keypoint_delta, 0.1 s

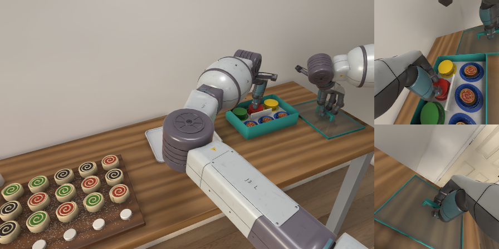R 539 645 962, -1 100 0, 93 1 38, 6, tips 22 45 153, 30 72 154, 5 71 155. L 262 606 994, 2 100 2, -47 2 -88, 5, tips 22 -41 153, 23 -77 155, 8 -55 92. Camera 676, -3 58 82, 100 5 0

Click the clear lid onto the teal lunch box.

R499501502507499501496499497t501509497i500494498m500496498 L500503501495500493503499508t500507501i499498500m500500500
